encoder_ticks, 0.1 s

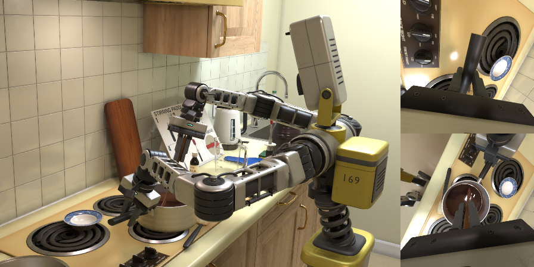R joints 103 -15 -79 58 -82 84 -61, 429 205 236, 6 32 -95, 68 68 27, 9. L joints 67 80 -68 109 -108 71 122, 465 402 93, 41 4 -91, 91 2 41, 23. Torso joints 466. Base. Camera -375 1341 673, 52 -81 -25, -83 -55 4
3218,1878,1151,2708,1114,3005,1352,9,2809,2961,1278,3291,819,2851,3437,23,466,0,0,2048

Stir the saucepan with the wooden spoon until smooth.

3220,1877,1139,2664,1098,2999,1310,0,2809,2961,1278,3291,819,2850,3441,17,466,0,0,2048
